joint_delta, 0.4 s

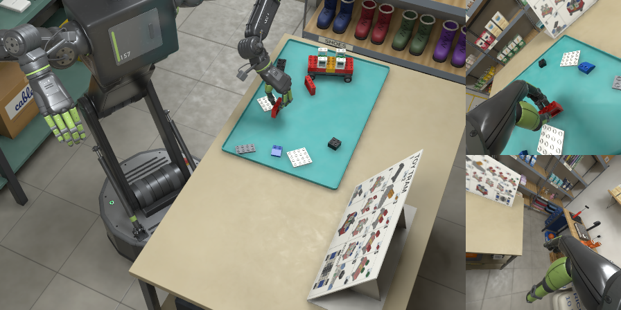R joints 6 114 31 118 -73 79 -142, 368 -326 1262, 0 0 -100, 100 0 0, 96, tips 15 -12 123, 21 106 124, 4 106 125, -13 107 122, -28 104 102. L joints 33 83 -64 137 24 -74 94, 349 347 887, 0 1 -100, -89 -46 0, 10, tips 15 -35 124, 23 -60 125, 6 -60 125, -10 -40 60, -21 -39 54. Torso joints 457. Base. Camera 1391 -532 2323, -52 34 -78, 58 81 -3

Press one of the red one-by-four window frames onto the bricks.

R500501500499500500500500t500500500 L481703473492533669563490t501482494i499509497m500509496r500499497l500499497 B500500500
